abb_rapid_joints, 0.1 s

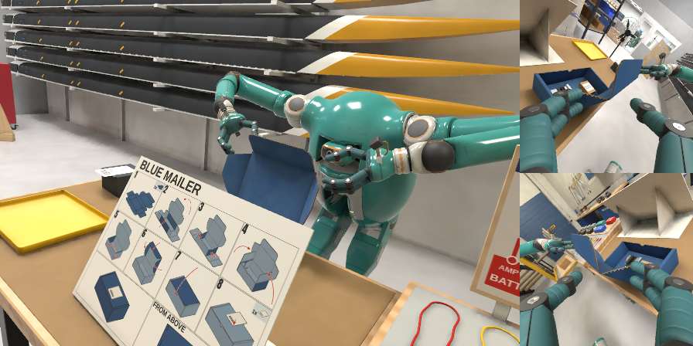R joints 63 105 -45 131 -8 17 -137, 459 -150 243, 40 86 -31, 69 -50 -52, 68, tips 0 -43 145, 12 42 147, -12 42 147. L joints 58 107 -40 130 -5 20 -141, 457 161 240, 39 -86 -32, -69 -51 52, 67, tips 0 43 145, 12 -41 146, -12 -42 146. Torso joints 402. Base. Camera 1180 576 465, -71 -64 -29, -68 72 10
T_ROB_R: MoveAbsJ [63.2,105.3,-44.7,130.8,-7.8,17.4,-137.4], vmax, fine, tool0;
T_ROB_R: g_MoveTo 67.5;
T_ROB_R: Set_thumb [0.0,-42.7,145.0];
T_ROB_R: Set_index [11.5,41.8,146.6];
T_ROB_R: Set_middle [-11.5,41.9,146.5];
T_ROB_L: MoveAbsJ [58.0,106.9,-40.4,129.8,-4.8,19.5,-140.7], vmax, fine, tool0;
T_ROB_L: g_MoveTo 67.3;
T_ROB_L: Set_thumb [0.0,42.8,145.2];
T_ROB_L: Set_index [11.5,-41.3,146.1];
T_ROB_L: Set_middle [-11.5,-42.0,146.3];
Set_torso [401.7];
Set_base [0.0,0.0,0.0];

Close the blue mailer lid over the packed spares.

T_ROB_R: MoveAbsJ [68.8,102.7,-48.9,129.5,-17.1,17.8,-126.0], vmax, fine, tool0;
T_ROB_R: g_MoveTo 68.6;
T_ROB_R: Set_thumb [0.0,-43.0,145.0];
T_ROB_R: Set_index [11.5,42.1,146.7];
T_ROB_R: Set_middle [-11.5,42.5,146.5];
T_ROB_L: MoveAbsJ [63.3,103.8,-43.7,128.3,-16.2,20.3,-127.5], vmax, fine, tool0;
T_ROB_L: g_MoveTo 68.5;
T_ROB_L: Set_thumb [0.0,43.0,145.2];
T_ROB_L: Set_index [11.5,-41.6,146.1];
T_ROB_L: Set_middle [-11.5,-42.5,146.2];
